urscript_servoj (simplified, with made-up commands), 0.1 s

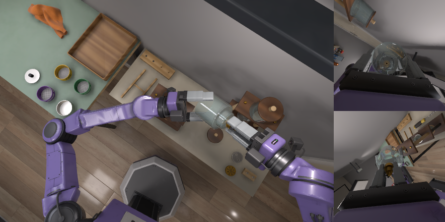R joints 101 49 110 98 -42 -69 -70, 538 -59 1280, 30 81 -51, -45 -35 -82, 23. L joints 63 47 122 108 149 13 44, 568 15 1232, 41 -88 23, 37 39 84, 83. Torso joints 768. Base. Camera 428 89 1794, 13 6 -99, 45 -89 0
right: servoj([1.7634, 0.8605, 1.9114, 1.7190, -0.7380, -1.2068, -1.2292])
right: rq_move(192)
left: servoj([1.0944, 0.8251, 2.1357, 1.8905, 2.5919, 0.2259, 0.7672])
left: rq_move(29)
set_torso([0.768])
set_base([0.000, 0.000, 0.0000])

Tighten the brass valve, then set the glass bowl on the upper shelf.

right: servoj([1.8602, 0.8771, 1.7922, 1.7171, -0.6804, -1.1527, -0.7070])
right: rq_move(255)
left: servoj([1.0893, 0.8232, 2.1418, 1.8916, 2.5931, 0.2268, 0.7642])
left: rq_move(56)
set_base([0.000, 0.000, -0.0003])
